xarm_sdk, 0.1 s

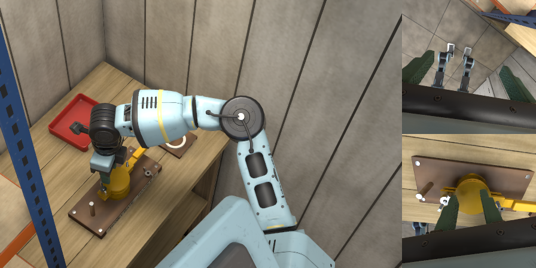R 524 -474 944, 0 1 -100, -3 -100 -1, 37. L 430 -40 1075, 0 0 -100, 0 -100 0, 110. Base. Camera 238 244 2231, 6 -57 -82, -97 -21 8
right.set_servo_cartesian([524.1, -474.3, 943.7, -179.7, -0.1, -1.7])
right.set_gripper_position(286)
left.set_servo_cartesian([429.7, -40.2, 1074.8, -180.0, -0.1, 0.0])
left.set_gripper_position(850)
base.move(0.0, 0.0, 0.0)

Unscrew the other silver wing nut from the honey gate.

right.set_servo_cartesian([546.5, -461.6, 944.1, -180.1, -0.6, 0.1])
right.set_gripper_position(285)
left.set_servo_cartesian([430.3, -39.8, 1074.6, -180.0, 0.0, 0.0])
base.move(0.1, 0.2, 0.0)
